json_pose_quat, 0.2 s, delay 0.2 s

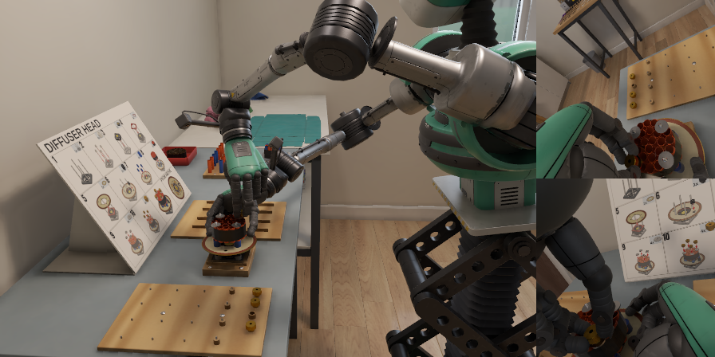R 526 91 878, 2 86 -50, 100 -1 2, 46, tips 18 5 125, 15 89 125, 6 44 74, -10 40 66, -21 39 59. L 503 97 929, 0 0 -100, 36 -93 -1, 8, tips 15 -33 124, 23 -56 125, 6 -55 124, -10 -40 60, -21 -40 55. Base. Camera 375 927 1296, 8 -94 -34, -100 -8 -2
{"right": {"position": [0.526, 0.091, 0.878], "rotation": [0.345, -0.614, -0.611, -0.360], "gripper": 0.046, "thumb": [0.018, 0.005, 0.125], "index": [0.015, 0.089, 0.125], "middle": [0.006, 0.044, 0.074], "ring": [-0.010, 0.040, 0.066], "little": [-0.021, 0.039, 0.059]}, "left": {"position": [0.503, 0.097, 0.929], "rotation": [0.003, -0.983, -0.182, 0.002], "gripper": 0.008, "thumb": [0.015, -0.033, 0.124], "index": [0.023, -0.056, 0.125], "middle": [0.006, -0.055, 0.124], "ring": [-0.010, -0.040, 0.060], "little": [-0.021, -0.040, 0.055]}, "base": [0.000, 0.000, 0.000]}

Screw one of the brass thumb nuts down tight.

{"right": {"position": [0.526, 0.091, 0.874], "rotation": [0.345, -0.618, -0.611, -0.355], "thumb": [0.016, 0.005, 0.124], "index": [0.013, 0.088, 0.125]}, "left": {"position": [0.505, 0.098, 0.930], "rotation": [-0.002, -0.951, 0.309, 0.002], "gripper": 0.000, "thumb": [0.016, -0.047, 0.120], "index": [0.022, -0.051, 0.122], "middle": [0.005, -0.053, 0.123], "ring": [-0.010, -0.041, 0.057], "little": [-0.021, -0.041, 0.052]}}
